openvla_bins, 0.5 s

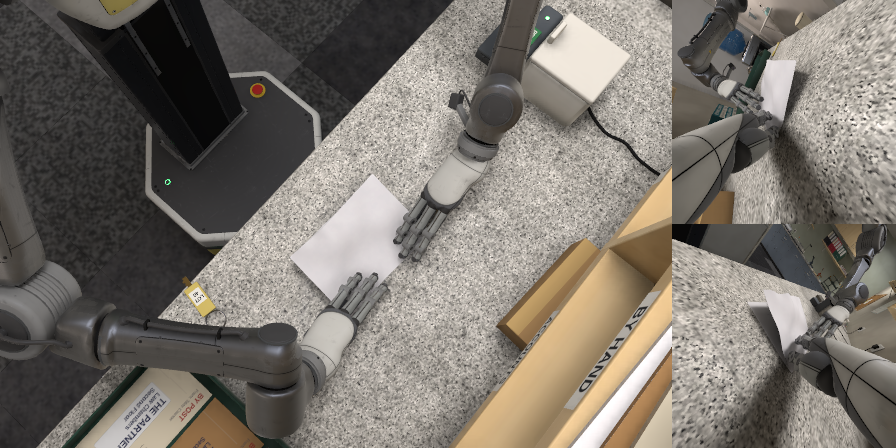R 7 193 938, 25 30 92, 45 -88 17, 40, tips 30 104 102, 29 154 105, 5 166 110, -19 156 105. L 201 -15 992, 24 54 81, 76 -62 18, 39, tips 31 -105 100, 29 -155 104, 5 -166 110, -19 -156 105. Camera 953, -1 -23 -97

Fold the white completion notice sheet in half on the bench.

137 115 123 121 142 136 97 128 128 128 128 128 127 128 128 128 128 128 128 128 128 128 128 128 128 111 128 127 127 128 128 128 128 128 128 128 128 128
